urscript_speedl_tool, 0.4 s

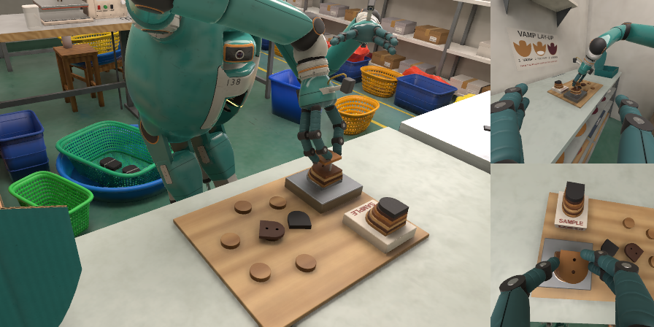R 183 375 670, 25 87 -42, -72 -12 -68, 36, tips 0 -28 145, 12 20 145, -12 31 147. L 316 250 1018, -29 7 -95, -96 4 29, 126, tips 0 75 145, 12 -74 147, -12 -74 147. Base. Camera 482, 3 52 85, 100 -5 0

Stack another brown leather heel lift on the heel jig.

speedl(in_tool([0.003, -0.020, 0.010, 0.01, 0.00, -0.03]), a=5) # right
rq_move(212) # right
set_thumb([0.000, 0.004, -0.003]) # right
set_index([0.000, 0.000, 0.000]) # right
set_middle([0.000, -0.002, -0.002]) # right
speedl(in_tool([0.000, 0.000, 0.000, 0.00, 0.00, 0.00]), a=5) # left
rq_move(0) # left
set_thumb([0.000, 0.000, 0.000]) # left
set_index([0.000, 0.000, 0.000]) # left
set_middle([0.000, 0.000, 0.000]) # left
set_base([0.000, 0.000, 0.000])
